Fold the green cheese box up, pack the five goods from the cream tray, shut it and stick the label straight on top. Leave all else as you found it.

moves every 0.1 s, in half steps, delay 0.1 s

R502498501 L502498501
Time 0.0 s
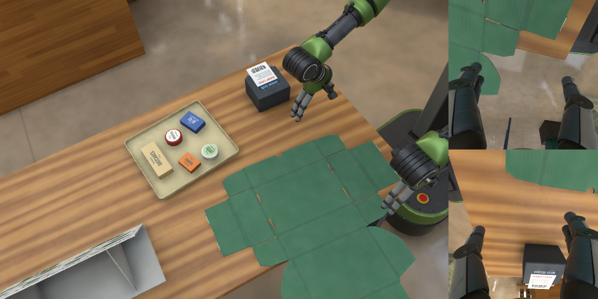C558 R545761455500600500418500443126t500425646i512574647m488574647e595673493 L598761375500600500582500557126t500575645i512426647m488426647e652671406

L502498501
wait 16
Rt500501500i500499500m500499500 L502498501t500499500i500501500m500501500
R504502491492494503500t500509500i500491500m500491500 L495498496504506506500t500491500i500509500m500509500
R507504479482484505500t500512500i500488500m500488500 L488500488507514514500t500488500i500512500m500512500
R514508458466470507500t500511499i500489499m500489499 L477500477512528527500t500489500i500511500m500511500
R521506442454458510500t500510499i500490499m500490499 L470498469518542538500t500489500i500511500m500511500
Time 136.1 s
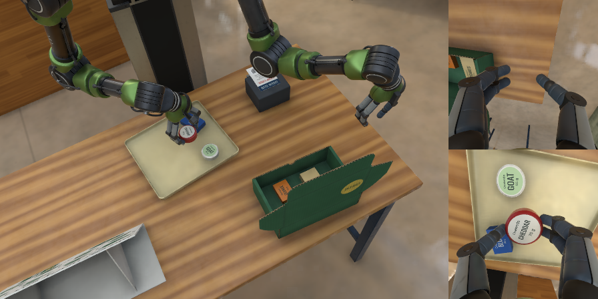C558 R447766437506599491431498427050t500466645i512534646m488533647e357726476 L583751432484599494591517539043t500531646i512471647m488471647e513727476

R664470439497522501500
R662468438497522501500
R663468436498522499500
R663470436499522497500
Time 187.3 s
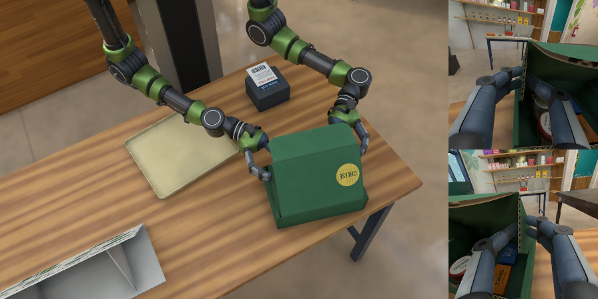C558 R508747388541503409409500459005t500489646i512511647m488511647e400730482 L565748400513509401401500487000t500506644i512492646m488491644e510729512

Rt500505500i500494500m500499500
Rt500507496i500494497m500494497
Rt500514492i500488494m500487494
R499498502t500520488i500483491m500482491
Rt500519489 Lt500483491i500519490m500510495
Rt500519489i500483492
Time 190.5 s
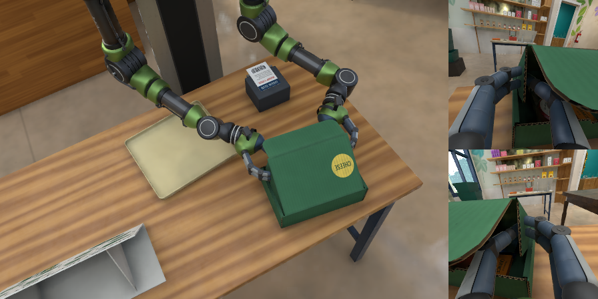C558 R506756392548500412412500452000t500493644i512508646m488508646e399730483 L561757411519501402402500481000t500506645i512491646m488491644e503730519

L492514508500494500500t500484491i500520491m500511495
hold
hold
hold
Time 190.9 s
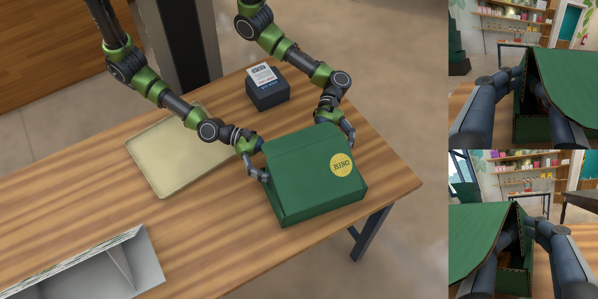C558 R506758392546499411411499454000t500493644i512508646m488508646e399730482 L561759412524500403403500476000t500506645i512492645m488491644e501730520

Rt500514493i500488495m500486494 Lt500488494i500515494m500508496
Rt500505498i500496498m500495498 Lt500496498i500505498m500503499
Rt500499500i500501500m500501500 Lt500501500i500499500m500499500
Rt500498500i500502500m500502500 Lt500502500i500498500m500498500
R500500500t500497500i500502500m500503500 Lt500503500i500498500m500497500
Rt500496500i500503500m500503500 Lt500504500i500497500m500497500
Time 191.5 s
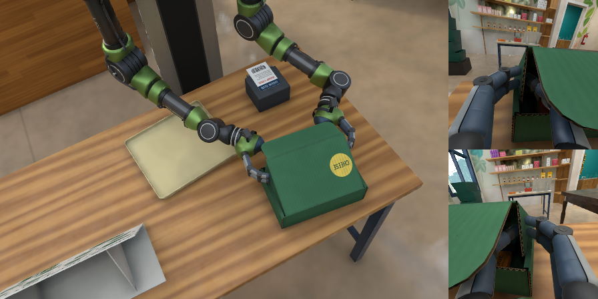C558 R506758392546500411411499454002t500491644i512510646m488511647e399730482 L561760412524500403403500476002t500508645i512489646m488488645e501730521

Rt500487500i500512500m500512499 Lt500515501i500488500m500486501
Rt500480501i500522500m500518499 Lt500522500i500478499m500477501
Rt500483501i500517501 Lt500524501i500476500m500474502
Rt500489500i500509500m500509500 Lt500518500m500484501
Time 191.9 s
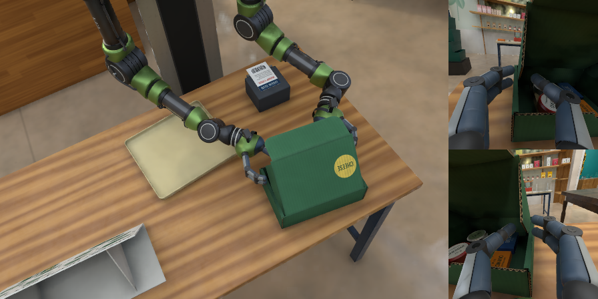C558 R506759392547500412412499453032t500476645i512525646m488524646e399730482 L560760412524501403403500476036t500526645i512474646m488471646e500730521

Ri500502500 Lt500511500m500494500
Rt500498500
hold
hold
hold
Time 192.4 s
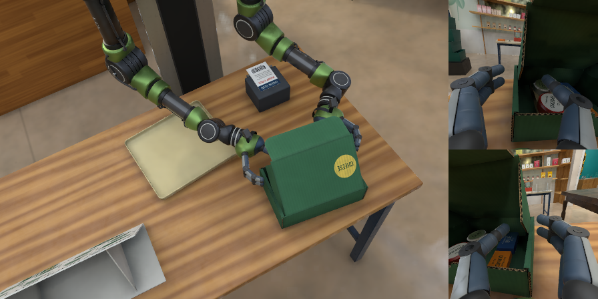C558 R506759392547500412412499453044t500468645i512530646m488530646e399730482 L560760412524500403403500476062t500540646i512461646m488461647e500730521

R498498504 L498498504
R496498509 L496498509
R489498530 L489498530
R478498551 L485498555
R463498556 L493496567
R449494547 L510492568
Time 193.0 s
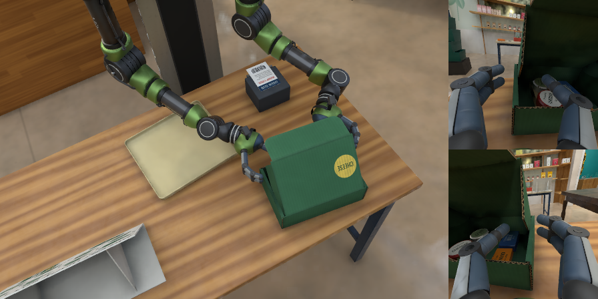C558 R505759396547500412412499453044t500468645i512530646m488530646e397730484 L559760416524501403403500476062t500540646i512461646m488461647e498730523

R425490531498498499500 L541490570500500496500
R407484518495492498500 L565488570500504489500
R413478510485478495500 L572490551503510473500
R434474506476462494500 L565490526507518455500
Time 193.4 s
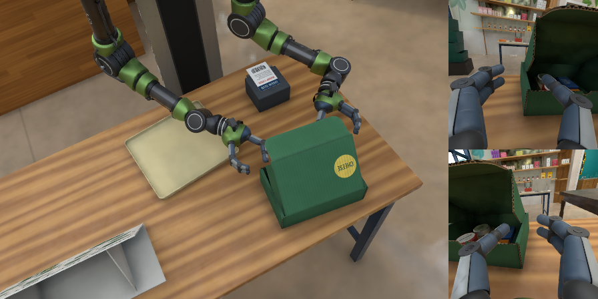C558 R494757402548500412412499452044t500468645i512530646m488530646e387729491 L564759427523500403403502477062t500540646i512461646m488461647e496730523

R465472504467446495500 L548494499509524439500
R488472508462434497500 L535496485510532428500
R501468507457428499500 L526498476509536423500
R506466507455426502500 L520500474509540423500
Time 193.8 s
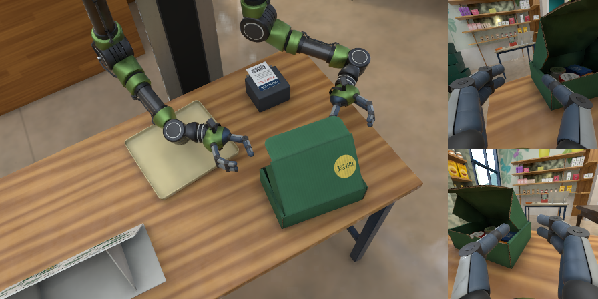C558 R487752403569485429428493431044t500468645i512530646m488530646e388729496 L573757430511499401406532489062t500540646i512461646m488461647e506730518

R510462507452428505500 L516500472507544424500
R515454506450430509500 L515502471507548424500
R524440506445436515500 L513502471506550426500
R535424509442444523500 L512504468507552429500
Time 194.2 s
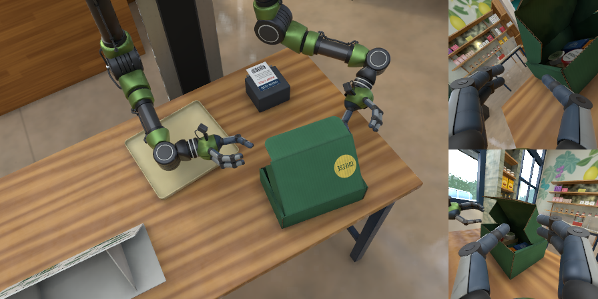C558 R489746406591473468461470413044t500468645i512530646m488530646e398730483 L576758425487503401429569512062t500540646i512461646m488461647e518728513

R554406511440460533500 L512504468508556432500
R571392513440476543500 L510504467507558433500
R587390516446496553500 L509504469506560435500
R600396515456514561500 L507506468508562438500
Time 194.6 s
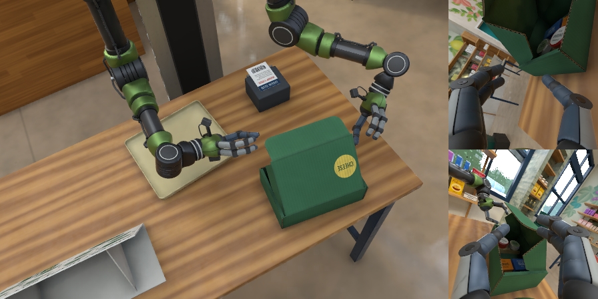C558 R497733408599485501491439422044t500468645i512530646m488530646e403729472 L577759420460517410468590531062t500540646i512461646m488461647e529725505

R608414512467528566500 L508506466509564440500
R612434509474538569500 L509506465512566442500
R614460504482544571500 L507506464513566445500
R613480501487548571500 L507504464515568445500
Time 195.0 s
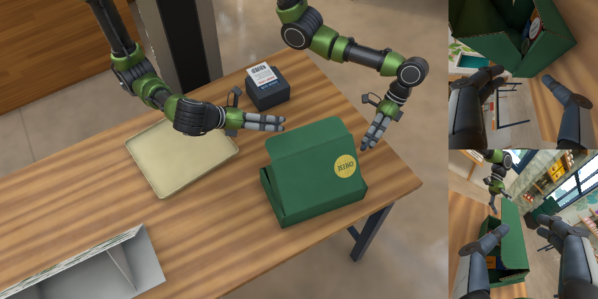C558 R515720410597521490510423437044t500468645i512530646m488530646e412727466 L578761414440538429513591538062t500540646i512461646m488461647e538719496

R612496499489548570500 L505506463516568448500
R607506499491548566500 L503506464517568451500
R590510500494540554500 L493510466518558458500
R565510500495530541500 L484512471514546467500
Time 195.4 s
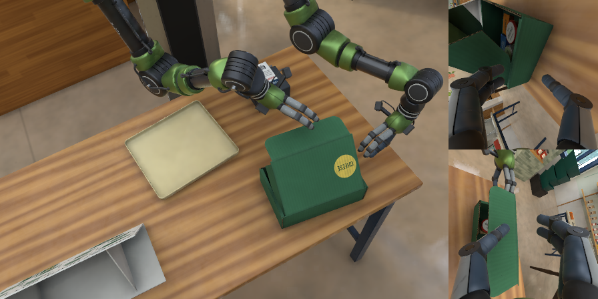C558 R534719409575555464524426438044t500468645i512530646m488530646e434719459 L579764409433562459553578532062t500540646i512461646m488461647e543713484

R536506503498518525500 L477518479510528478500
L473520486505514489500
R501498503 L477524492
R497498501 L484524497
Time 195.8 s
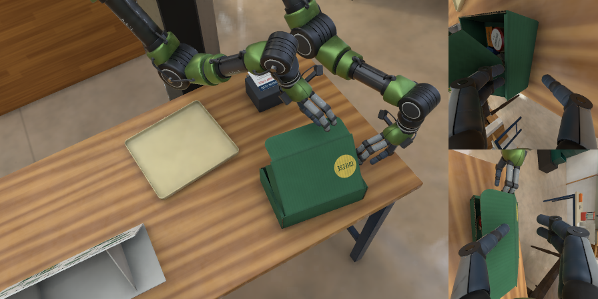C558 R542721409558567453529429435044t500468645i512530646m488530646e447712458 L577767405437574478570567524062t500540646i512461646m488461647e541710477

L492520499
L497516501
hold
Li500501501
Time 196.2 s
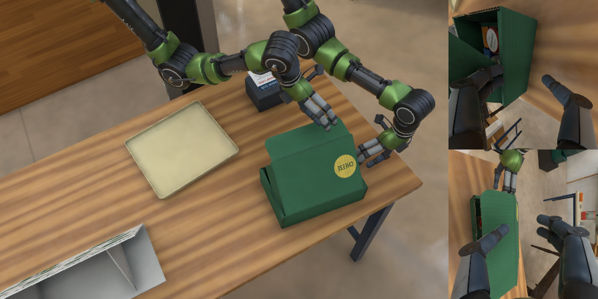C558 R542721409558567453529430435044t500468645i512530646m488530646e447712458 L576770405436574478570567524063t500540646i512460646m488460646e541710477

hold
Li500503501m500503501
Li500504501m500504501
Lm500505500
Li500505500m500506500
Li500506500
R496498498 Lm500506500
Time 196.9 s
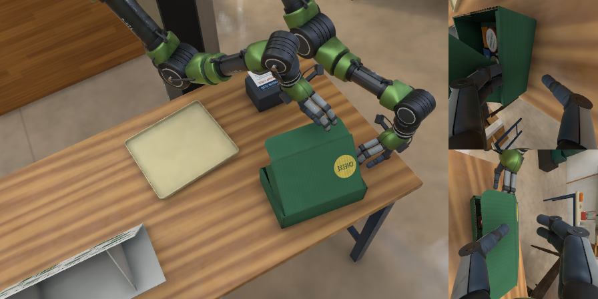C558 R542721409558567453529429435044t500468645i512530646m488530646e447712458 L576770405436574478570568524064t500540646i512459647m488459647e541710477

Li500506500m500506500
Lm500506500
Li500507500m500507500
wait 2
R499508497 L495508502i500507500m500507500
R499516493
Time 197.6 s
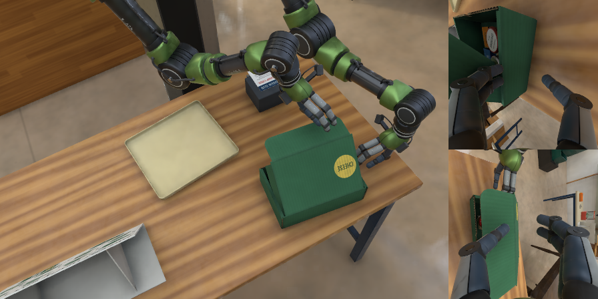C558 R542721408558567453529429435044t500468645i512530646m488530646e447712458 L576770405436574478570568524063t500540646i512460647m488460647e541710477

R500524489 Li500508500m500508500
R500526489 Lm500508499
R496538500 Li500508499
R493550512
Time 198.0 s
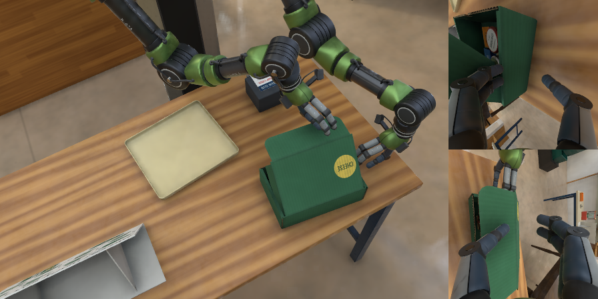C558 R542724407558567453529430435044t500468645i512530646m488530646e446712458 L576770405436573478569568524063t500540646i512460647m488460647e541710476

R492558518 Li500508499
R493562516 Li500509500m500508500
R496560509 Lm500508500
R497558503
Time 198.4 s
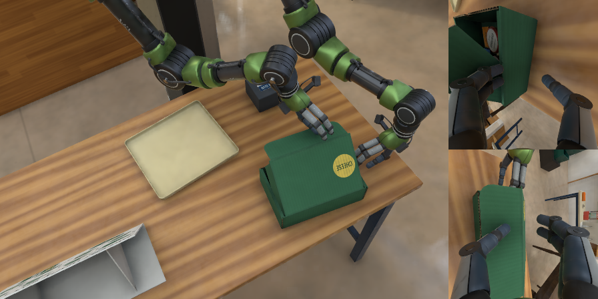C558 R541733409558567453529430435043t500470645i512530646m488530646e443715460 L576770404436573478569568524063t500540646i512460646m488460646e541710476

R501550494 Lm500509500
R503538484t500498501
R506528476
R507524475
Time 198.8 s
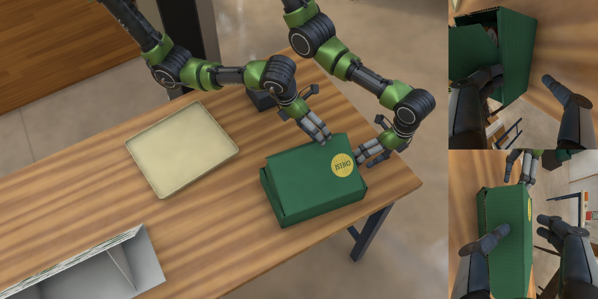C558 R541741409558567454529430435044t500469645i512530646m488530646e441716461 L576770404436573478569568524063t500540646i512460647m488460647e541709476

R504532482500502500500
R501542494502502501500 Li500509500
R497546503505500502500
R496542505507500503500t500501500 Li500510499
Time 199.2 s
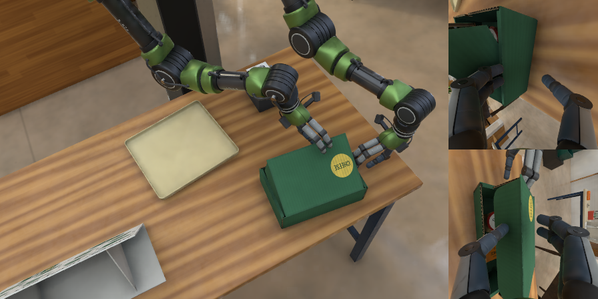C558 R542746407558568454529431434046t500467646i512530646m488530646e441716460 L576770404436573478569568524063t500540646i512460647m488460647e541709476

R498536505511500505500
R498532505513500506500t500502500
R498530505516500507500
R498526504518500508500 Lm500509499
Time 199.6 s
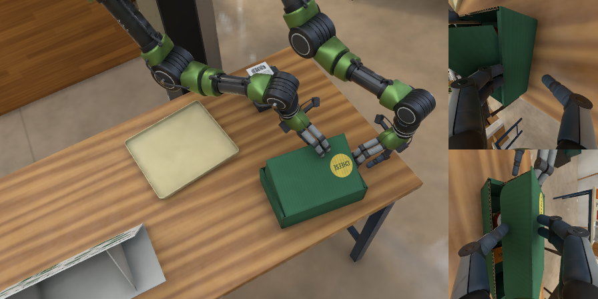C558 R542752408556572458531435431047t500467646i512530646m488531646e441716460 L576770404436573478569568524062t500540646i512461647m488461647e541710476

R497518501515500506500m500499500
Rt500506499i500497500m500496500
R499506497t500508498i500496499m500494499 Lm500509499
hold
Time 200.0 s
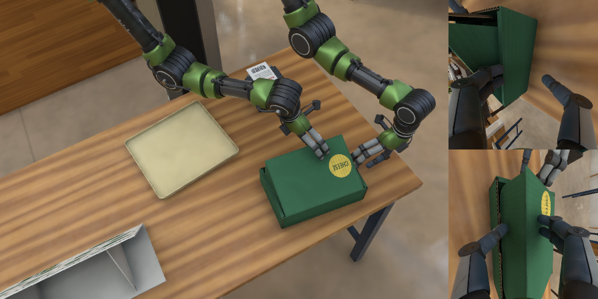C558 R541756409553577464533442426049t500466646i512530646m488533646e443714458 L575770404436573478569568524062t500540646i512461646m488461647e541710476

Ri500497500
hold
hold
R491504507t500505499m500495500 Lt500492500i500503500m500503500
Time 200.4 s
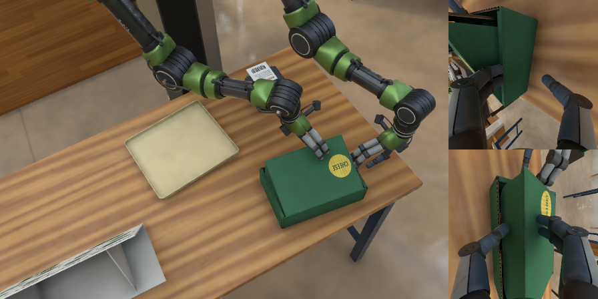C558 R541756409553577464534442425045t500468645i512529646m488532646e443714458 L575770404436573478569568524062t500540646i512461646m488461646e541710476

R481508518 Lt500488500i500501500m500501500
R473516527500504504500 L497510503t500488500i500501500m500501500
R469520532496508509500m500494499 Lt500491500i500501500m500501500
R466528529494512515500t500502500 Lt500498499i500506500m500506500
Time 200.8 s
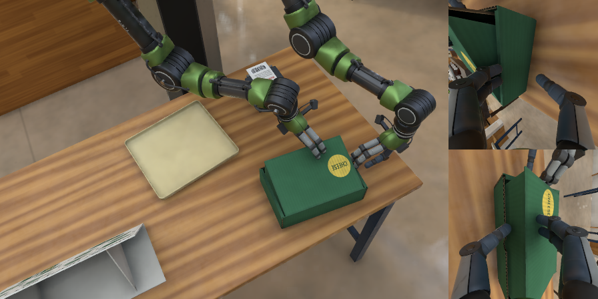C558 R539758412552577464533443425041t500472644i512529646m488532647e441716460 L576771405436573478569568524054t500529646i512458646m488458646e541710477

R469536521492514518500t500496501i500502500m500498500 Lt500498499i500509500m500509500
R475538513i500503500m500497500 Lt500497499i500510500m500510500
R485528504498506510500i500502500 Lt500498499i500509500m500509500
Rm500496500
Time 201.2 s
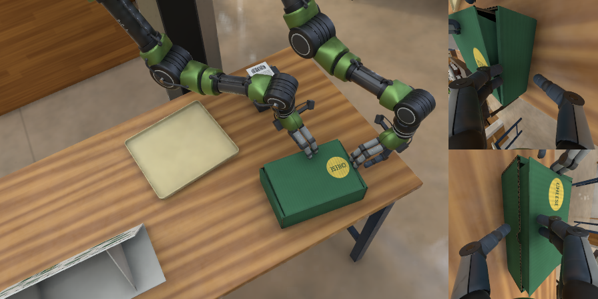C558 R534763415543580457533442425045t500469645i512530646m488533647e439718463 L576770405436574478570568524049t500525645i512459646m488459646e541710476

Rm500495500
hold
R498500499500500500500m500495499 L497498501500500500500
Rm500494499
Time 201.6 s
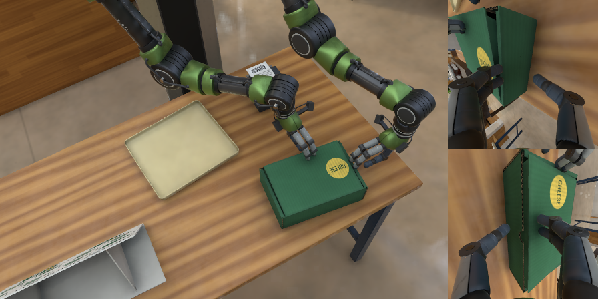C558 R534764415541580457534443425046t500469645i512530646m488533647e439718463 L576770405436573478569568524048t500524644i512459646m488459646e541710476

hold
R497498501
Rm500494499 L499502502
Lm500506499
hold
R499500502
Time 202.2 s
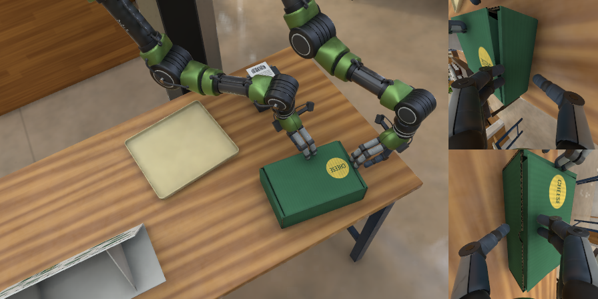C558 R534764415541580457534443426044t500469645i512530646m488530646e439718463 L576770404435573478569568523046t500524644i512462646m488462646e541710476

Li500506500m500506500
hold
Rm500495500
hold
hold
hold
Rm500496499
hold
hold
Rm500497499
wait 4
R497510501
R497520501501500498500 L497502501502500496500
R497522501m500498500 L501490503
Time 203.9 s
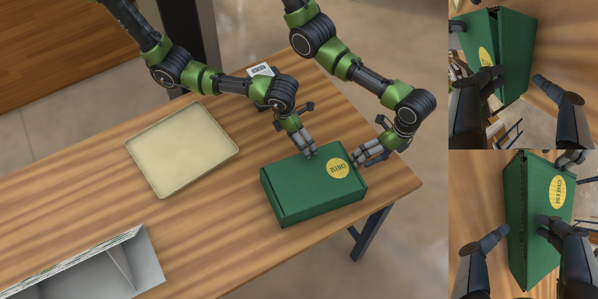C558 R534764415541580457534443425044t500469645i512530646m488530646e439718463 L576770404435573478569568523045t500524644i512462647m488462647e541709476

L505474504502498496500
R498498499 L510448513502492496500
R496484498 L509426524498482495500t500497500i500505499m500505499
R490462493498498499500 L487414540492466492500t500495499i500505499m500505499
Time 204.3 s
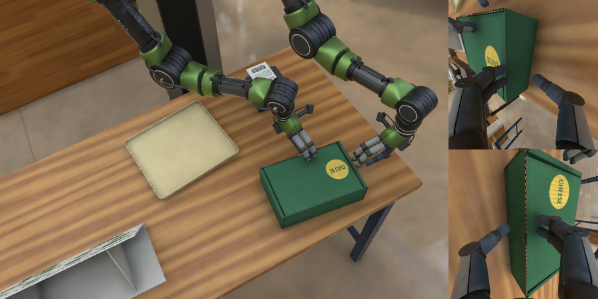C558 R534767415542580457533443425044t500469645i512530646m488529646e439718464 L577767405437574477570567525040t500524644i512467647m488467646e541710477

R483442488497496497500m500501500 L460412552486450487500t500498501i500507500m500506500
R469428482492482494500m500502500 L424422565480438485500t500500501i500502501m500501501
R455422474485466489500 L396434573477430483500t500503502i500499501
R447432451475450487500 L369458576473428482500t500501501i500504500m500504500
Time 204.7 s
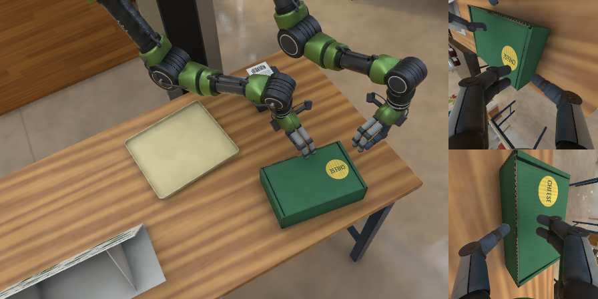C558 R532760413544579457535441427044t500469645i512530646m488529646e437719463 L573753411450576459567564537032t500522645i512473646m488472646e531720489

R449452427467440486500 L348478578469428480500i500505500m500505500
R456476400465434491500 L336502577468436479500t500499500i500505500m500505500
R462496381465432500500 L331518572466444478500t500498500i500501500m500501500
R466504378477436514500 L337528569466454483500t500490497i500506498m500506498
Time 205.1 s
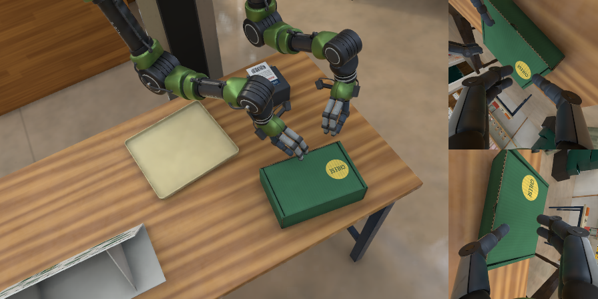C558 R524750403563569463549428451044t500469645i512530646m488530646e429722462 L551749423482572433556564552030t500523645i512476647m488476646e504730516

R466502387490442528500 L346532564467464486500t500499500i500501500m500501500
R468498408500452535500 L359532558467474490500t500503501i500501501m500502501
R473494436505466533500 L372530553468482493500i500500501m500500501
R479494458506478527500 L381526548469488497500
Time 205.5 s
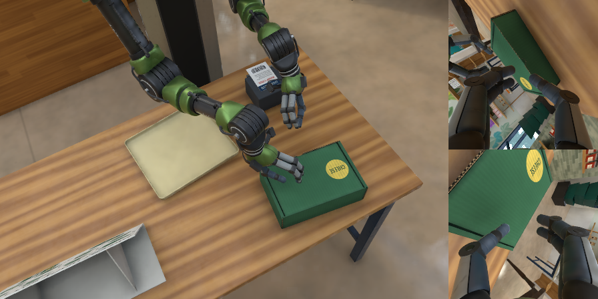C558 R519751384565573479570432478044t500469645i512530646m488530646e434716450 L526754433506559419550568554024t500520645i512478646m488478646e495724551

R484494476506486520500 L385522548469492502500t500501500
R491496485 L385518548466498507500
L386514551464502513500
R496498498 L385512553464506522500
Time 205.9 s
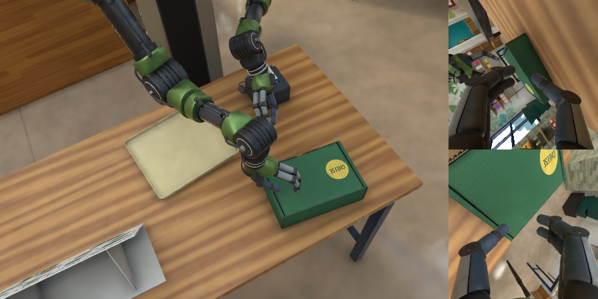C558 R516750378557581489580442484044t500469645i512530646m488530646e439710442 L506757440512544411548576544027t500522646i512479647m488479647e515717565

R497498501 L384510556464510532500
L380510559465514541500
L378510565469518552500
L375512567473522562500
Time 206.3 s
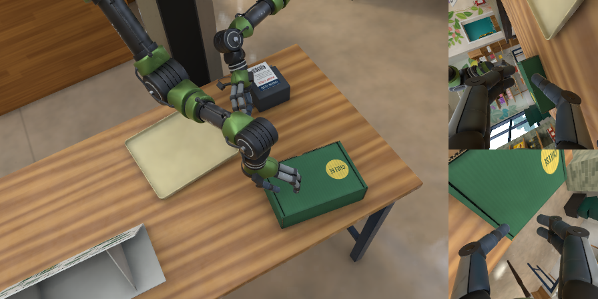C558 R516750378556582489580443484044t500469645i512530646m488530646e439709442 L488759449503526403537590525027t500522646i512479647m488479647e541713556

L391512559481520559500
L416512548489518550500
L448508530495512533500
L473504517
